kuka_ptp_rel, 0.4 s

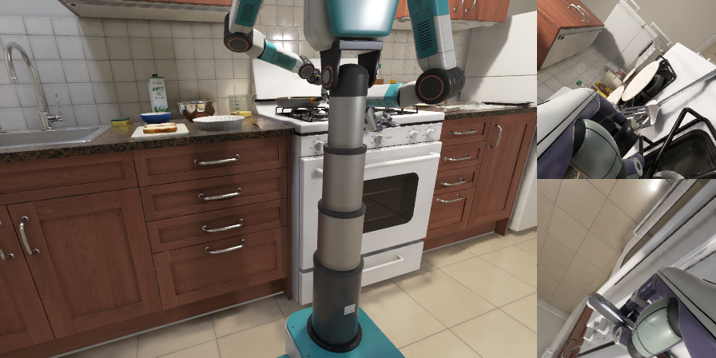R joints -17 13 -11 109 -43 -96 -76, 256 -387 916, 1 -100 -1, 11 1 -99, 7, tips 16 38 121, 21 60 122, 4 59 123, -13 58 120, -27 58 108. L joints 66 7 -101 79 37 -14 26, 474 -245 1003, 22 -36 -91, -21 89 -40, 27, tips 15 -27 122, 21 -75 123, 4 -63 123, -12 -72 120, -27 -64 108. Torso joints 591. Camera -666 468 1075, 89 -31 -32, -34 -94 -3

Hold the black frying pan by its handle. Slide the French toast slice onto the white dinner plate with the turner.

R: GRIP(0.0)
R: SET_index({index_x -0.8, index_y -0.2, index_z -0.9})
R: SET_middle({middle_x 0.7, middle_y -2.5, middle_z -0.9})
R: SET_ring({ring_x 0.6, ring_y -1.3, ring_z -0.9})
L: GRIP(22.0)
L: SET_thumb({thumb_x 0.2, thumb_y -4.7, thumb_z 0.0})
L: SET_index({index_x 0.1, index_y -1.7, index_z 0.0})
L: SET_little({little_x -0.1, little_y -3.8, little_z 0.0})
